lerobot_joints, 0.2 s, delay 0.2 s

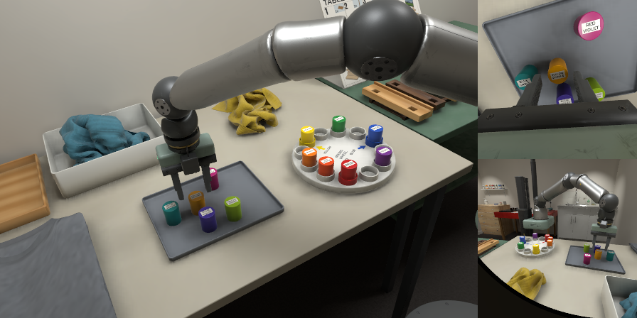R joints 28 62 -29 60 28 64 44, 544 -454 830, -1 0 -100, -98 18 1, 50. Torso joints 482. Base. Camera 715 156 1361, -34 -73 -60, -87 48 -9
{"j1.pos": 28.0, "j2.pos": 62.4, "j3.pos": -29.5, "j4.pos": 59.9, "j5.pos": 28.4, "j6.pos": 64.3, "j7.pos": 44.3, "grip.pos": 46, "t1.pos": 482.4, "forward.pos": 0.0, "left.pos": 0.0, "turn_left.pos": 0.0}

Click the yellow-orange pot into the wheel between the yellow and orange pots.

{"j1.pos": 28.3, "j2.pos": 64.1, "j3.pos": -28.7, "j4.pos": 60.8, "j5.pos": 29.0, "j6.pos": 61.2, "j7.pos": 43.7, "grip.pos": 46, "t1.pos": 482.4, "forward.pos": -0.1, "left.pos": 0.0, "turn_left.pos": 0.0}
